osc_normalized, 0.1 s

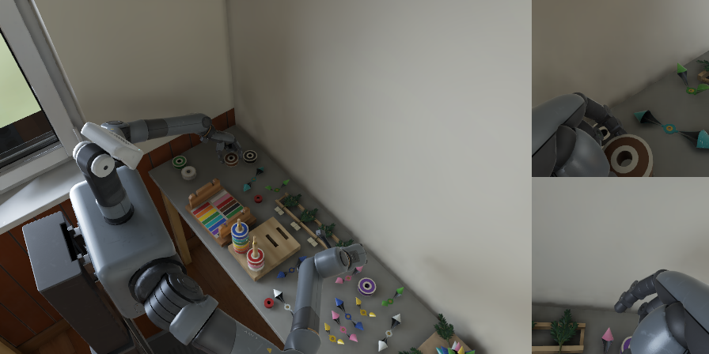R 617 -166 197, 6 38 -92, 98 -21 -3, 48, tips 17 2 124, 27 90 125, 6 43 74, -13 40 67. L 523 481 71, -2 -35 -94, -100 6 0, 33, tips 14 -13 123, 27 -81 125, 6 -44 69, -13 -40 61. Camera 67 -662 1479, 30 55 -78, 88 -48 -1

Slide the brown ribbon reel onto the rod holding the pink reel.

[0.000, 0.000, 0.000, 0.000, 0.000, 0.000, -0.01, 0.000, 0.000, 0.000, 0.000, 0.000, 0.000, 0.000, 0.000, 0.000, 0.000, 0.000, 0.000, 0.017, -0.114, 0.083, 0.004, -0.001, -0.087, 0.62, 0.000, 0.000, 0.000, 0.000, 0.000, 0.000, 0.000, 0.000, -0.007, 0.000, 0.000, -0.007]
